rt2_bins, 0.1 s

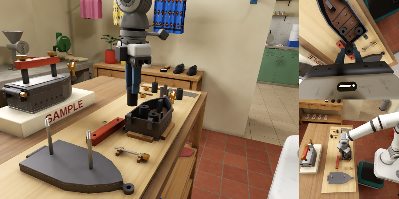R 544 129 975, 1 0 -100, -94 35 -1, 27. Camera 175 529 1139, 57 -75 -34, -78 -62 5

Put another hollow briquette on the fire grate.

0 125 124 123 128 128 128 203
